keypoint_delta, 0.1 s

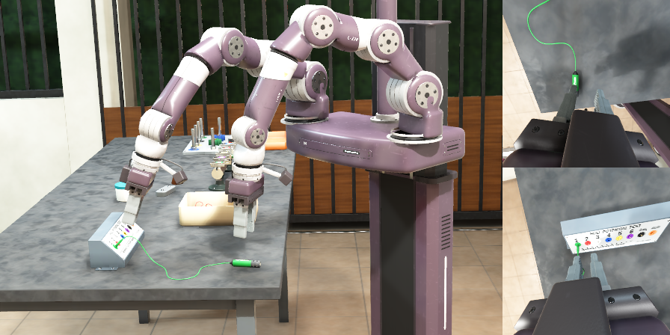R -302 538 1839, -34 94 0, 6 2 100, 19. L -40 563 1794, -10 99 5, 38 -1 93, 36. Base. Camera 644, -1 23 97, 100 4 0

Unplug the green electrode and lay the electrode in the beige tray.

R499510481486495506488494506 L505513481496500500506499487 B500500500
